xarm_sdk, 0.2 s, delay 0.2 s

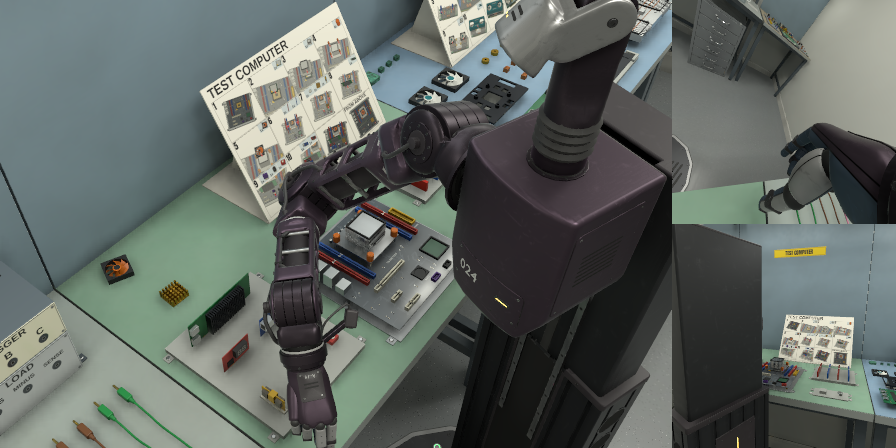R 330 -60 96, 0 0 -100, 33 95 0, 39, tips 13 8 106, 15 73 108, 4 45 89, -8 34 55, -18 33 50. Base. Camera 590 373 1043, -38 -58 -72, -84 54 0
arm.set_servo_cartesian([330.3, -59.9, 95.9, 180.0, 0.2, 160.9])
arm.set_gripper_position(407)
arm.move_thumb(12.5, 8.0, 106.4)
arm.move_index(14.7, 73.1, 107.5)
arm.move_middle(4.0, 45.2, 89.5)
arm.move_ring(-8.3, 33.7, 55.4)
arm.move_little(-18.2, 32.8, 50.1)
base.move(0.0, 0.0, 0.0)

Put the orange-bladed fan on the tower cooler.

arm.set_servo_cartesian([330.6, -60.1, 95.8, 180.0, 0.2, 160.9])
arm.set_gripper_position(850)
arm.move_thumb(12.5, -10.4, 103.2)
arm.move_index(19.7, 89.1, 104.5)
arm.move_middle(5.6, 88.9, 105.1)
arm.move_ring(-8.3, 33.9, 55.4)
arm.move_little(-18.1, 32.9, 50.2)
